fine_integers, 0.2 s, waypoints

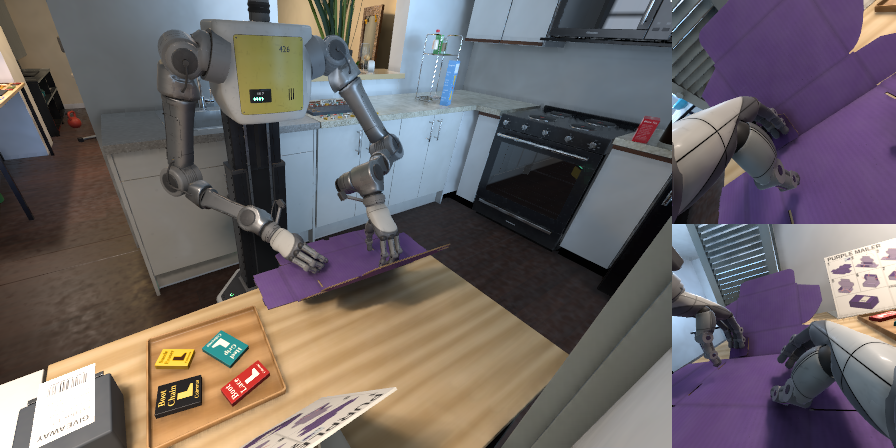R 492 -41 826, 38 72 -59, 93 -26 27, 38, tips 14 24 134, 25 78 135, 7 78 135, -11 78 131. L 581 101 844, 0 0 -100, -100 9 0, 64, tips 12 -10 134, 25 -90 136, 6 -92 135, -11 -92 131. Base. Camera 1098 -417 1397, -69 49 -53, 55 83 5
49218,-4085,82619,-19161,-16670,-12071,3807,1411,2353,13430,2467,7775,13531,663,7785,13537,-1138,7846,13135,58091,10053,84357,21216,-23146,53,6445,1196,-1013,13390,2492,-8969,13590,599,-9187,13490,-1127,-9233,13126,0,0,0

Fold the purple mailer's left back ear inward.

49026,-4304,81079,-19452,-16420,-11731,4621,1226,1531,13504,2465,7795,13534,661,7803,13542,-1437,6364,12751,58454,10024,84173,21179,-23310,-54,6500,1228,-1013,13393,2492,-9169,13590,635,-9190,13533,-1129,-9223,13124,4,-8,-2
